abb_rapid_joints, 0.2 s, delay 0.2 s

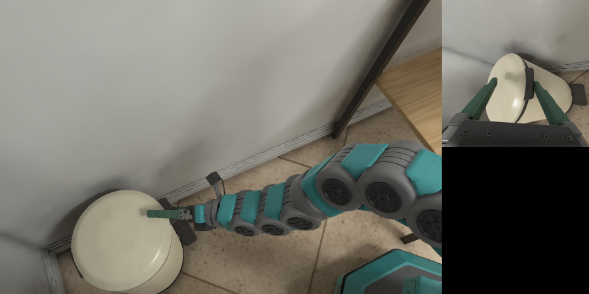R joints 6 15 13 30 -31 -13 -123, 762 -36 384, 87 17 -47, -35 -46 -81, 80. Torso joints 136. Camera 548 133 1258, 15 -40 -90, -94 -34 0
MoveAbsJ [5.5,14.5,13.0,29.8,-31.1,-13.4,-122.8], vmax, fine, tool0;
g_MoveTo 80.0;
Set_torso [136.0];

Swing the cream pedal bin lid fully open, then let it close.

MoveAbsJ [2.8,11.9,12.2,29.0,-28.4,-10.3,-119.2], vmax, fine, tool0;
